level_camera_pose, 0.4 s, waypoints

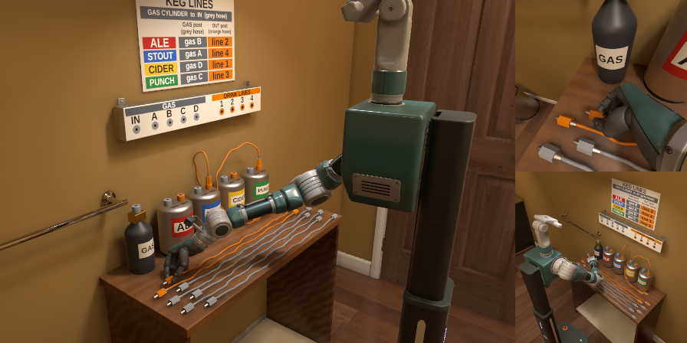R -260 713 1088, -27 79 -55, -79 14 60, 4, tips 15 33 124, 16 60 124, 7 43 69, -10 40 61, -21 40 55. Base. Camera 727, 0 32 95, 100 -1 0
R435678522473579445421514560004t500500500i500500500m500500500r500500500l500500500 B500500500

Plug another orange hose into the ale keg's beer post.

R436674522474580446421514559000t505536482i506468483m500500496r500501497l500500498
